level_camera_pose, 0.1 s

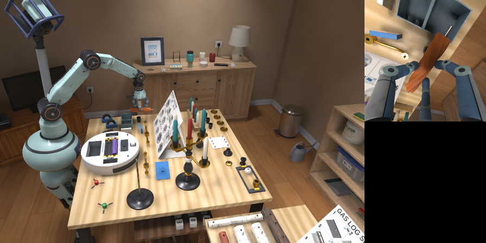R -287 962 1701, 0 100 0, -7 0 100, 40, tips 0 -24 147, 25 16 147, -25 16 147. Base. Camera 1080, 1 53 85, 100 -2 0
R428741675500600500493500600040t500500500i500500500m500500500 B500500500

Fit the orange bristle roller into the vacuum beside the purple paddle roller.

R422738663500600499493501600025t500514494i495490497m505491497
